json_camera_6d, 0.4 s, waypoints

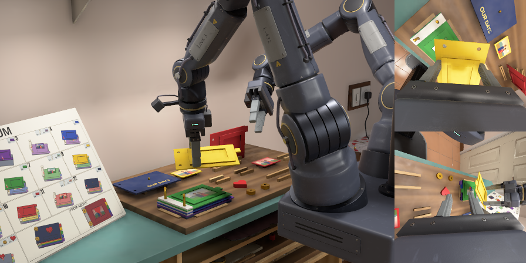R 167 -22 1500, -21 78 -59, -40 -61 -68, 36. L -6 55 1349, 4 90 43, -10 -43 90, 83. Base. Camera 519, -2 -97 -24
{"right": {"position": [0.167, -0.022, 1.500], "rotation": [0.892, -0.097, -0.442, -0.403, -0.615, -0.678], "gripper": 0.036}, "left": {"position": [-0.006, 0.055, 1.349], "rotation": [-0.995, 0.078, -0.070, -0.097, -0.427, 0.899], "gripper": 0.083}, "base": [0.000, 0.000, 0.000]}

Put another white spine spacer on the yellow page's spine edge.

{"right": {"position": [0.281, -0.009, 1.569], "rotation": [0.739, 0.025, -0.673, -0.667, -0.116, -0.736], "gripper": 0.036}, "left": {"position": [-0.012, 0.090, 1.330], "rotation": [-0.843, 0.175, -0.509, -0.538, -0.250, 0.805], "gripper": 0.073}, "base": [0.000, 0.000, 0.000]}
